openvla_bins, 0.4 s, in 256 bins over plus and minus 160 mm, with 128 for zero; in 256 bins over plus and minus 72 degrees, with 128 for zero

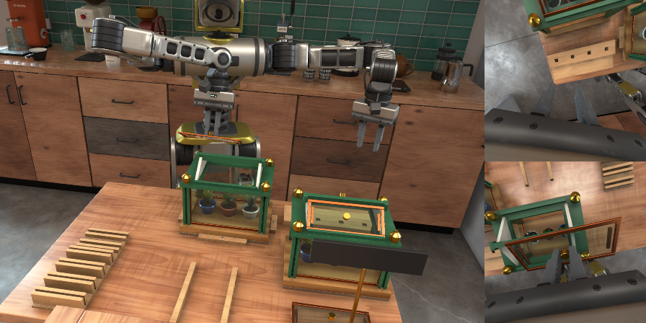R -89 -85 1160, -11 97 22, -99 -13 6, 15. L 353 -48 1121, -4 89 46, -83 -29 47, 35. Base. Camera 735, 5 -89 -46

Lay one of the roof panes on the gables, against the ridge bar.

174 142 137 113 128 130 0 128 128 128 128 128 128 82 128 128 128
